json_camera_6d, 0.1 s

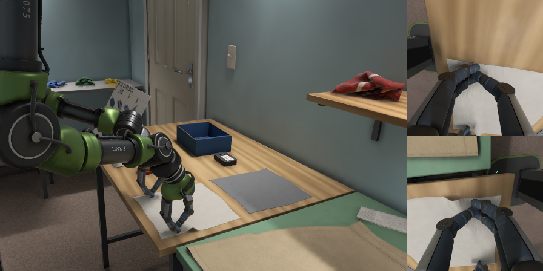R -72 241 917, -6 95 31, -88 10 -47, 0, tips 0 0 144, 12 1 146, -12 0 147. L -168 180 1094, -6 95 30, 88 -10 47, 0, tips 0 1 144, 12 0 146, -12 -1 146. Base. Camera 537, 3 -95 -32
{"right": {"position": [-0.072, 0.241, 0.917], "rotation": [0.479, 0.295, -0.827, -0.876, 0.098, -0.472], "gripper": 0.000, "thumb": [0.000, 0.000, 0.144], "index": [0.012, 0.001, 0.146], "middle": [-0.012, 0.000, 0.147]}, "left": {"position": [-0.168, 0.180, 1.094], "rotation": [-0.475, -0.294, 0.829, 0.878, -0.099, 0.468], "gripper": 0.000, "thumb": [0.000, 0.001, 0.144], "index": [0.012, 0.000, 0.146], "middle": [-0.012, -0.001, 0.146]}, "base": [0.000, 0.000, 0.000]}

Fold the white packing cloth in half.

{"right": {"position": [-0.072, 0.240, 0.917], "rotation": [0.479, 0.294, -0.827, -0.876, 0.102, -0.471], "gripper": 0.000, "thumb": [0.000, 0.019, 0.132], "index": [0.012, -0.015, 0.137], "middle": [-0.012, -0.017, 0.137]}, "left": {"position": [-0.167, 0.178, 1.094], "rotation": [-0.475, -0.293, 0.830, 0.878, -0.101, 0.468], "gripper": 0.000, "thumb": [0.000, -0.018, 0.132], "index": [0.012, 0.016, 0.137], "middle": [-0.012, 0.015, 0.137]}, "base": [0.000, 0.000, 0.000]}
